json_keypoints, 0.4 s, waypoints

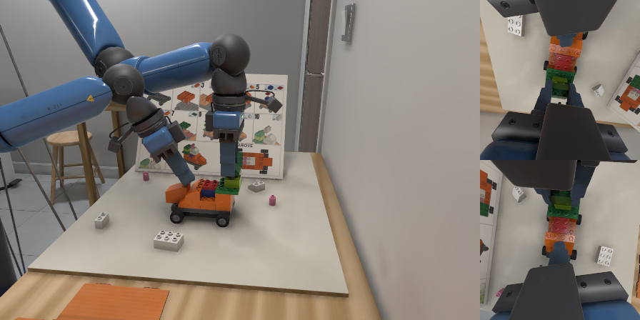R 502 12 101, 45 18 -88, 38 -93 0, 0. L 592 27 128, 0 0 -100, -8 100 0, 31. Base. Camera 743 -614 396, -18 92 -36, 98 20 1
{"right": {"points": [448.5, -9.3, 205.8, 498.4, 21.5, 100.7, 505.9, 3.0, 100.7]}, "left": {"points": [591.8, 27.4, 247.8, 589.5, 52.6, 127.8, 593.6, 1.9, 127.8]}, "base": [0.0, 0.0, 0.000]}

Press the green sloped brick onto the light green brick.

{"right": {"points": [448.2, -9.5, 204.1, 497.8, 21.5, 98.9, 505.4, 2.9, 98.9]}, "left": {"points": [592.5, 24.7, 240.0, 591.5, 34.7, 120.0, 593.1, 14.6, 120.0]}, "base": [0.0, -0.3, 0.000]}
